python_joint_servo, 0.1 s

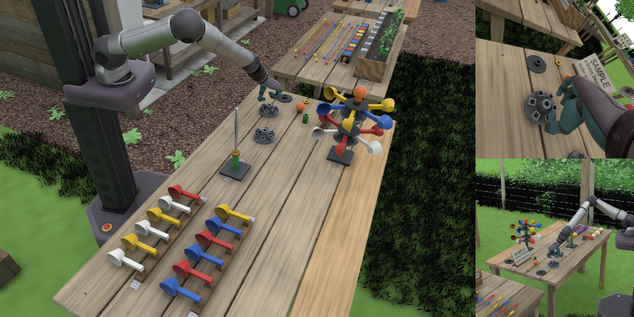R joints 8 67 47 84 91 -22 -132, 622 274 68, -1 1 -100, 82 58 0, 24, tips 16 20 106, 16 74 108, 6 44 74, -10 40 66, -22 39 60. Torso joints 686. Base. Camera 749 -989 827, -15 73 -66, 97 22 2
arm.servo_j([0.132, 1.164, 0.820, 1.470, 1.591, -0.388, -2.300])
arm.gripper.move(0.024)
arm.move_thumb(0.016, 0.020, 0.106)
arm.move_index(0.016, 0.074, 0.108)
arm.move_middle(0.006, 0.044, 0.074)
arm.move_ring(-0.010, 0.040, 0.066)
arm.move_little(-0.022, 0.039, 0.060)
torso.move(0.686)
base.move(0.000, 0.000, 0.000)

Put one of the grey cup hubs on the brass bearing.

arm.servo_j([0.109, 1.182, 0.802, 1.452, 1.553, -0.375, -2.277])
arm.move_little(-0.021, 0.039, 0.060)
